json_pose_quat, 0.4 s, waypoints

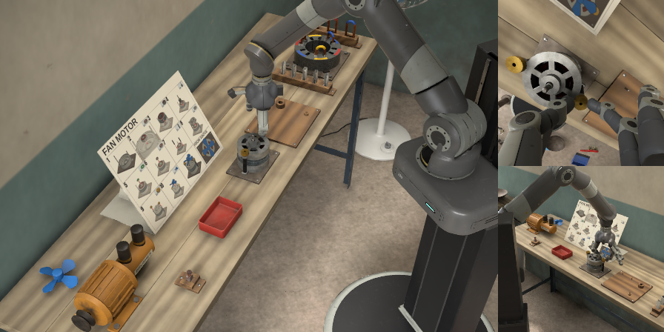R 312 -538 111, 0 1 -100, -36 -93 -1, 19, tips 0 -23 175, 30 103 173, 0 20 178, -30 103 173. Base. Camera 1038 910 1442, -31 -66 -68, -90 43 -1
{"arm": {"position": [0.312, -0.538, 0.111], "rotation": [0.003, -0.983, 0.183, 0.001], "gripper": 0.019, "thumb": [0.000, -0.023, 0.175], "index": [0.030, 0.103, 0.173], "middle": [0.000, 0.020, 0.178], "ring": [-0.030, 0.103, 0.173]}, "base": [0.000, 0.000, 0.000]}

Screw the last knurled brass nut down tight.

{"arm": {"position": [0.312, -0.537, 0.111], "rotation": [0.000, -0.808, 0.589, 0.000], "gripper": 0.005, "thumb": [0.000, -0.013, 0.172], "index": [0.030, 0.108, 0.170], "middle": [0.000, 0.004, 0.172], "ring": [-0.030, 0.097, 0.175]}}
